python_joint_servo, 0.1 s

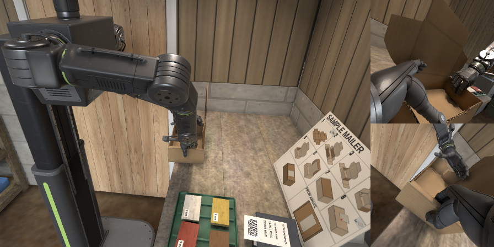R joints 88 -1 -143 88 -9 -1 98, 388 88 864, 1 1 -100, -1 100 1, 5, tips 13 32 102, 17 49 103, 3 50 103, -10 51 102, -23 53 92. L joints -17 34 5 81 129 -65 -42, 366 266 907, -3 -95 -31, -97 10 -22, 81, tips 12 31 89, 18 -110 90, 3 -111 91, -10 -111 88, -25 -100 75. Torso joints 846. Base. Camera 465 -686 1440, -9 87 -48, 99 11 2
right.servo_j([1.538, -0.025, -2.494, 1.543, -0.156, -0.013, 1.712])
right.gripper.move(0.005)
right.move_thumb(0.013, 0.032, 0.102)
right.move_index(0.017, 0.049, 0.103)
right.move_middle(0.003, 0.050, 0.103)
right.move_ring(-0.010, 0.051, 0.102)
right.move_little(-0.023, 0.053, 0.092)
left.servo_j([-0.296, 0.596, 0.092, 1.417, 2.257, -1.134, -0.726])
left.gripper.move(0.081)
left.move_thumb(0.012, 0.031, 0.089)
left.move_index(0.018, -0.110, 0.090)
left.move_middle(0.003, -0.111, 0.091)
left.move_ring(-0.010, -0.111, 0.088)
left.move_little(-0.025, -0.100, 0.075)
torso.move(0.846)
base.move(0.000, 0.000, 0.000)

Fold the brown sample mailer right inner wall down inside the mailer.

right.servo_j([1.523, -0.022, -2.491, 1.530, -0.161, -0.007, 1.706])
right.gripper.move(0.000)
right.move_thumb(0.016, 0.055, 0.092)
right.move_index(0.017, 0.037, 0.099)
right.move_middle(0.003, 0.045, 0.102)
right.move_ring(-0.010, 0.048, 0.102)
right.move_little(-0.023, 0.050, 0.092)
left.servo_j([-0.285, 0.584, 0.090, 1.396, 2.263, -1.147, -0.743])
left.move_thumb(0.003, 0.030, 0.088)
left.move_middle(0.003, -0.110, 0.091)
left.move_little(-0.026, -0.099, 0.076)
